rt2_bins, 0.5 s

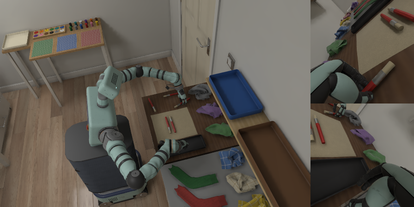R 500 -287 853, 0 -1 -100, 88 47 0, 28, tips 12 19 105, 18 60 106, 4 60 105. L 633 140 772, 0 0 -100, -34 94 0, 9, tips 13 -27 104, 17 -48 106, 3 -48 105. Base. Camera 283 -1055 2262, 8 64 -76, 97 -22 -9

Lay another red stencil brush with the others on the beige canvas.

0 128 128 128 128 128 128 166 128 128 128 128 128 128 128 128 128 125 125 145 128 128 132 255 128 128 128 128 128 128 128 128 128 128 128 128
